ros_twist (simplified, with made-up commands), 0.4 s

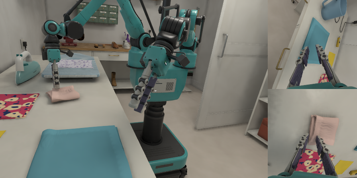R 290 -672 845, 23 5 -97, 95 22 24, 28. L 729 -410 939, 41 -49 -77, 50 -58 64, 26. Camera 1128 -553 1136, -89 29 -35, 28 96 8

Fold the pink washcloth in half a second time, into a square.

right_twist: {linear: {x: 0.018, y: 0.009, z: -0.001}, angular: {x: 0.00, y: 0.00, z: 0.00}}
right_gripper: {position: 0.028}
left_twist: {linear: {x: 0.000, y: -0.001, z: 0.000}, angular: {x: 0.00, y: 0.00, z: 0.00}}
left_gripper: {position: 0.026}
